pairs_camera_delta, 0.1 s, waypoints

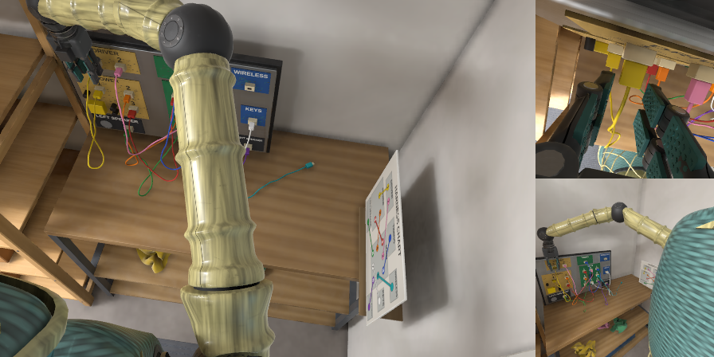R -491 -291 1091, -3 43 90, 99 15 -4, 33. Camera 1954, 8 -52 -85

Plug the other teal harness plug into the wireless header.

position x=+1 y=+24 z=-38 rotation rx=-0.4 ry=-0.1 rz=+0.0
